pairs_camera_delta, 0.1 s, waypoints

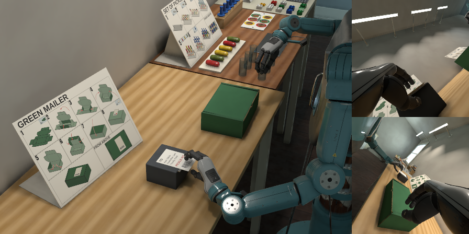R 347 -185 1914, -27 92 30, -67 4 -74, 15, tips 15 32 124, 21 62 126, 4 63 125. L 52 153 1547, -52 -6 85, 24 95 22, 35, tips 15 -21 125, 21 -72 126, 4 -72 126. Base. Camera 1912, 0 -83 -55

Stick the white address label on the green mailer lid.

R: position x=-1 y=+0 z=-1 rotation rx=-0.2 ry=-0.1 rz=+0.3 grip=+1 thumb thumb_x=+0 thumb_y=+0 thumb_z=+0 index index_x=+0 index_y=-1 index_z=+0 middle middle_x=+0 middle_y=+0 middle_z=+0 | L: position x=-6 y=-3 z=+7 rotation rx=-0.1 ry=-0.1 rz=-0.1 grip=+1 thumb thumb_x=+0 thumb_y=+0 thumb_z=+0 index index_x=+0 index_y=+0 index_z=+0 middle middle_x=+0 middle_y=+0 middle_z=+0 | base forward=+0 left=+0 turn_left=+0.0
